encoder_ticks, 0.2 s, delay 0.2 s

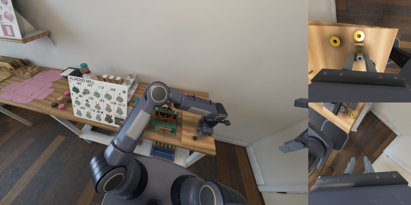R joints 4 -15 -14 98 -23 90 -59, 272 -409 281, 0 0 -100, 64 -77 0, 26. L joints -32 70 34 72 -48 70 -12, 392 -203 32, 0 1 -100, -100 0 0, 33. Torso joints 497. Base. Camera 47 17 657, 63 16 -76, 24 -97 0
2091,1881,1889,3167,1791,3066,1382,26,1688,2847,2436,2868,1497,2848,1912,33,497,0,0,2048

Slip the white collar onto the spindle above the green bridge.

2091,1881,1890,3167,1791,3066,1382,26,1687,2852,2433,2868,1496,2843,1913,0,497,0,0,2048
